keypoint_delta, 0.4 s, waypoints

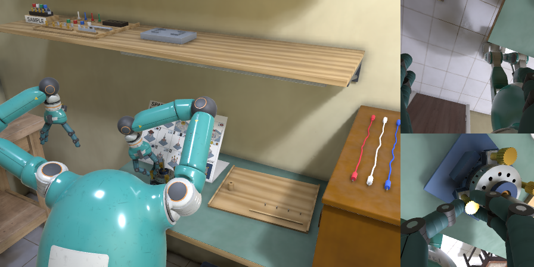R -205 836 1269, 29 95 11, 92 -31 23, 7, tips 0 -11 144, 12 11 147, -12 14 147. L -565 720 1312, 0 100 0, 98 0 -22, 126, tips 0 75 145, 12 -74 147, -12 -74 147. Camera 1815, 0 46 89, 100 0 0

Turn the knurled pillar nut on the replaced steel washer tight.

R502499501504496517488505484t500509497i500494497m500489496 L500500500
